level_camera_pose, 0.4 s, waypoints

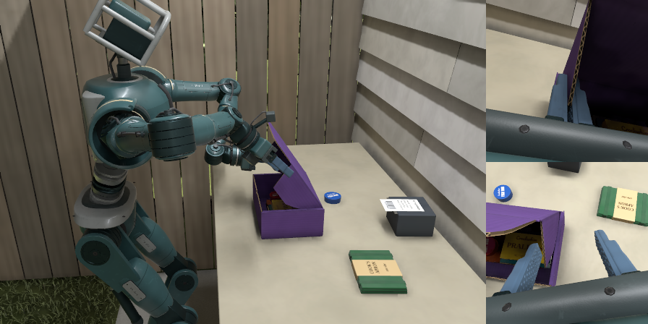R 100 509 1152, 69 71 14, 36 -16 -92, 68. L 102 597 1432, 98 15 10, 10 -1 -99, 3. Base. Camera 1547, -1 39 92, 100 1 0
R525627538569571514536484408068 L525649608598515510510499401003 B500500500

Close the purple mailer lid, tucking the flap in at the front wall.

R533610531555581518564472428068 L525649608598515510510500401000
